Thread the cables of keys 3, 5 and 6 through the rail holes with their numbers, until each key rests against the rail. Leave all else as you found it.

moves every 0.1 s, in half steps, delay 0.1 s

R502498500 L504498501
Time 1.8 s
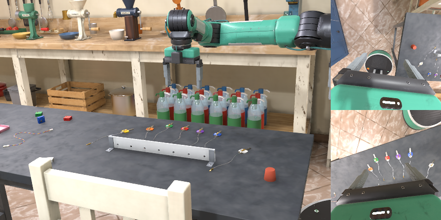C519 R510590564500600501586500448110e544559647 L601570443500600500414500551110e693529436

hold
R500498500500500502500
R496498498498500504500
R491500493497500506500
R485502490495502507500
R479504487495502509500
R474504487494500513500
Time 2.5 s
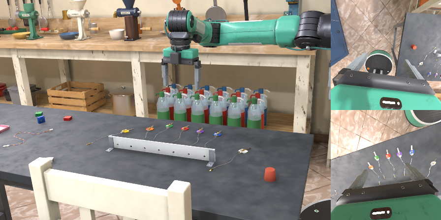C519 R508590563497600499585502448110e544559647 L601570443500600500414500551110e693529436

R470504484494500515500e497504494
R464504481492500517500e495506491
R461502477490500519500e495504491
R455502476489500523500e495500491
R451500476491500525500e495502491
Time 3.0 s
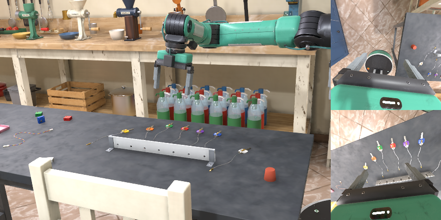C519 R498592557482598491584511447110e543560645 L601570443500600500414500551110e693529436

R447498473490498527500e495504491
R441494470488496529500e495504491
R439490470488494533500e495502491
R437486470489492535500e495502491
R438480468491492537500e493500489
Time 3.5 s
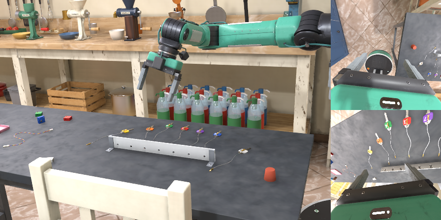C519 R482592549458589481581527448110e541561643 L601570443500600500414500551110e693529436

R436472466491490539500e493498489
R438468464491486541500e493496489
R440464464492484543500e495498491
R444460463494482546500e493496489
R449454459496480548500e495498491
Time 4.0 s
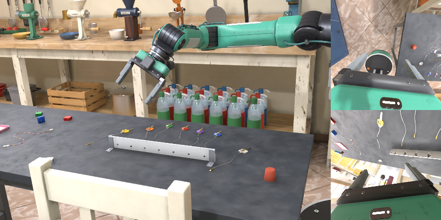C519 R465585540433567469572551454110e540561641 L601570443500600500414500551110e693529436

R455450458498478548500e493496489
R461446457500474548500e493494489
R471448456502472549500e493494489
R482446453506470551500e493492489
R494450453507466551500e495494491
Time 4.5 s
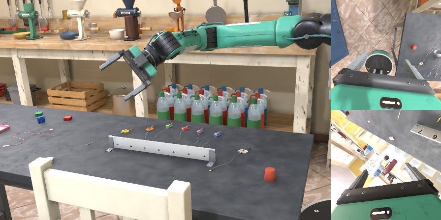C519 R454573528419535453553578468110e538560638 L601570443500600500414500551110e693529436

R504454452512464550500e495494491
R514462453514462550500e495496491
R522470454518462549500e497496496
R532484458522460547500e497498496
R537492460522460545500e497502496
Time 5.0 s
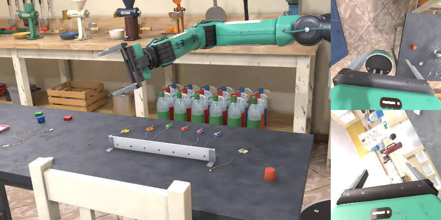C519 R455564516427510432524597489110e537557637 L601570443500600500414500551110e693528436

R541506467525460542500e497502496
R538512475524460535500e495500495
R528510487521464527500e495500495
R517508496518468520500e497504496
R512506504516472514500e497504496
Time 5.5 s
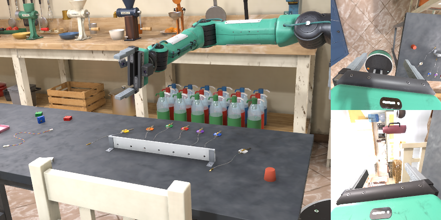C519 R463565508455506411487598513110e537556636 L601570443500600500414500551110e693529436

R509512507519474510500e495502493
R513524508521472511500e493502489
R520538503525470509500e490506485
R526550499529470508500e488510480
R528558502533470506500e489510478
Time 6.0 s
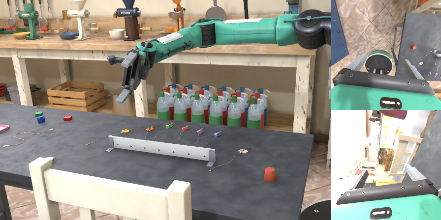C519 R465571508476518405473593524110e536556634 L601570443500600500414500551110e693528436

R527564508538472505500e487508476
R524566515542474505500e487502476
R517562522542476505500e485500472
R512558530542480503500e487500472
R507554537544484502500e487496474
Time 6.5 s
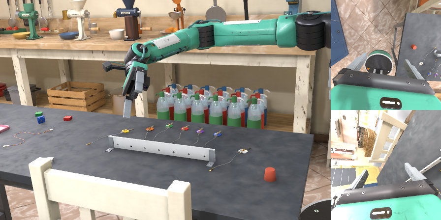C519 R471589511499552415458577548110e533556628 L601570443500600500414500551110e693529436

R502548545544486502500e489494474
R498540550542488503500e487490476
R495536554542490503500e489490476
R491526557542494503500e489488476
R486520561542496501500e491488477
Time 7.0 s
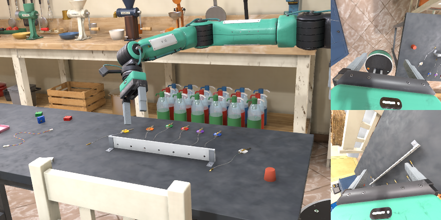C519 R471601522505578437451556566110e532554625 L601570443500600500414500551110e693528436

R486512559538498501500e493488477 Le498500502
R486508559538500503500e493488479
R486500559536502503500e494486481 Le496500503
R487496557532504502500e494486481
R487492553528504504500e496488485
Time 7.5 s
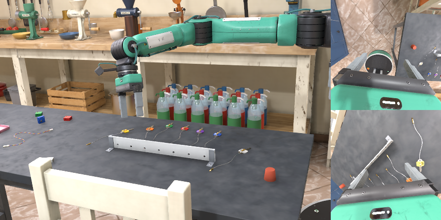C519 R466605539504596471450527582110e531550621 L601570443500600500414500551110e693528437

R488490549526504503500e496488485
R490488545524504503500e496486485
R493486539522504501500
R494486533518504500500
R494488528514504502500
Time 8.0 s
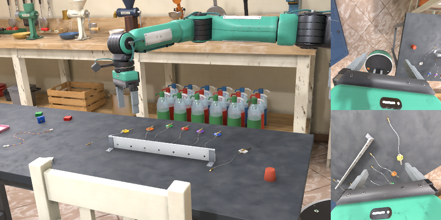C519 R463603550501600490452509587110e530548619 L601570443500600500414500551110e693528437

R497490524512504502500
R500490518510502501500
R501492510
hold
hold
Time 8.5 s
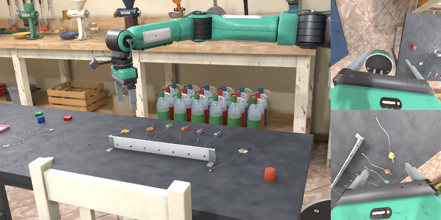C519 R461601555500600500454500589110e530547619 L601570443500600500414500551110e693528437

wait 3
R506496501
hold
hold
R502500502500502500460
R490518503500502500460
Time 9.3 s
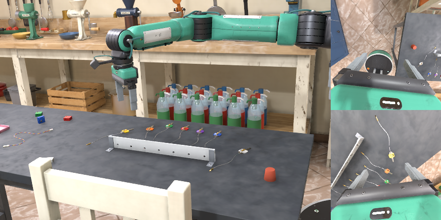C519 R461601555500600500455500589095e530547619 L601570443500600500414500551110e693528437

R476540501500500500460
R462562501500500500460
R455574502500500502460
R460568501500500502467
R470550500e493510449
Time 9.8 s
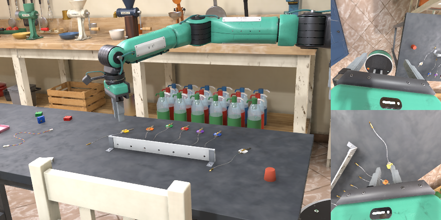C519 R452616555501600500455500589020e528549611 L601570443500600500414500551110e693528437

R486526502
hold
hold
R502496500
hold
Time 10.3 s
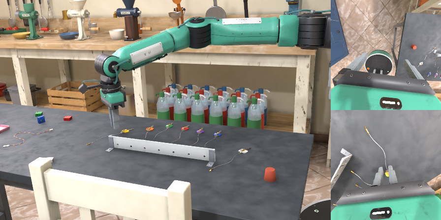C519 R449621555500600500455500589016e527550606 L601570444500600500414500551110e693528437

hold
R504506501
R504516501500502500500
R504522501
R502522500500502500500
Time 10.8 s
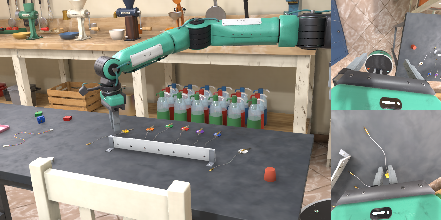C519 R449624555500600500455500590016e527551605 L601570443500600500414500551110e693528437

R502516500
R504510501
hold
R504498501
hold
hold
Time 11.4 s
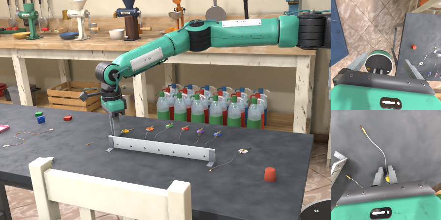C519 R449628555501600500456500590016e527553604 L601570443500600500414500551110e693528437

R502498500
R502500500
R504500501
hold
hold
R504500502500500500484
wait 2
R502500502
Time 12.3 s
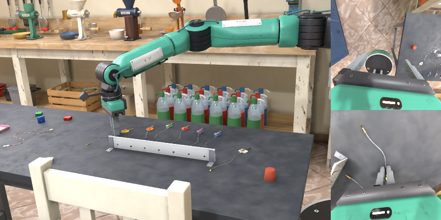C519 R449628555500600499456501590000e527553604 L601570443500600500414500551110e693528437

R509498507502496500500
R520496519502486500500
R529496528500476500500
R534496533500466500500
R536496533500462500500
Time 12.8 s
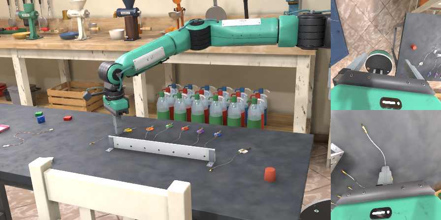C519 R452628558500600500448500585000e528552610 L601570443500600500414500551110e693528437

R534496531500464500500
R525496521498474498500
hold
R504498502500496500500
hold
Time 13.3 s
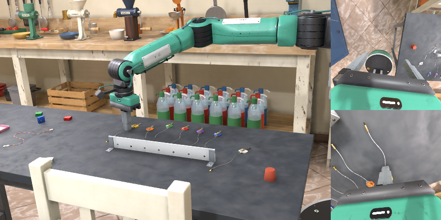C519 R459627564500600500428500569000e531552621 L601570443500600500414500551110e693528437

R504496501
hold
hold
hold
hold
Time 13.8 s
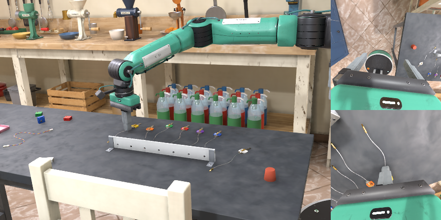C519 R459627564500600500428500569000e531552621 L601570443500600500414500551110e693528437

hold
R502496500500500500516
hold
hold
hold
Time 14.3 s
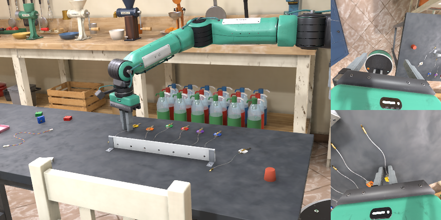C519 R458627564500600500428500569016e531552621 L601570443500600500414500551110e693528437

R502494498
R497476490500498500500
R489460476500492500500
R479466459500478500500
R472482448500466500500
R471494444500460500500
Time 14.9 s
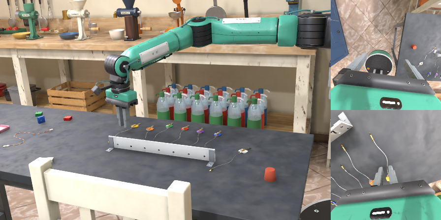C519 R456622559500600500423500563016e529551616 L601570444500600500414500551110e693528437

R471496444500460500500
R474496450500464500500
R479494459500470500500
R491496479500484502500
hold
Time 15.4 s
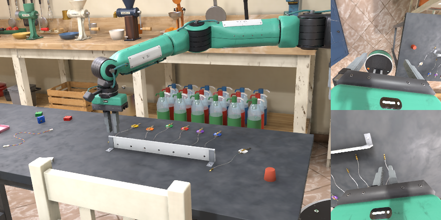C519 R448621546501600500406500535016e526552596 L601570443500600500414500551110e693528437

hold
R502496502498500500500 L502498502
hold
R504496499500500500500
R504498501 L504498501
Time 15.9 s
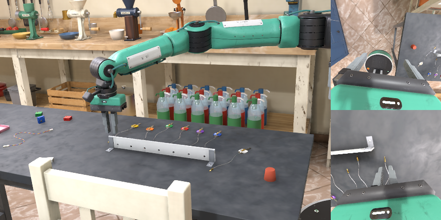C519 R447621545500600500405500532016e526553595 L601570443500600500414500551110e693528437

R504508501500508500500
R504518501500514500500
R504522499500514502500
R504518499500512502500
R504514501
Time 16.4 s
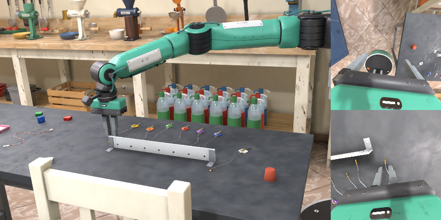C519 R447625544500600500408500539016e526554594 L601570443500600500414500551110e693528437

R504510501
R502504500500500500500
hold
hold
hold
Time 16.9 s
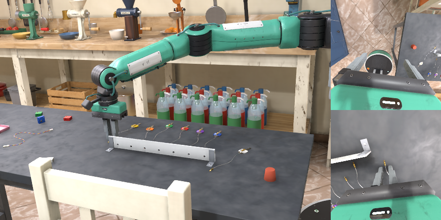C519 R448628544500600500409500542016e526555593 L601570443500600500414500551110e693528437

R504500501500500500484
hold
hold
hold
R504494501e500492488
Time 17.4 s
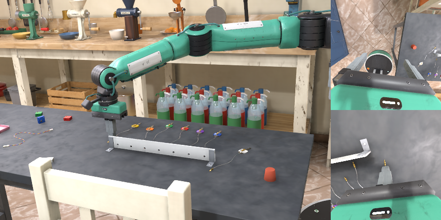C519 R447628544500600500409500543000e526555593 L601570443500600500414500551110e693528437

R506474503e497484494
R507446505e501478508
R512416516
R515398524
R522392535
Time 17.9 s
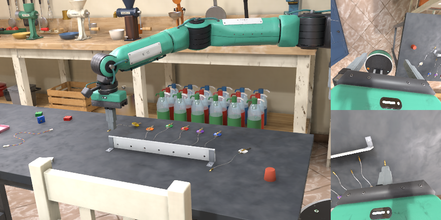C519 R449613547500600500409500542000e526548600 L601570443500600500414500551110e693528437

R531396540
R543404542500498500500
R558416532
R582446507
R601476481
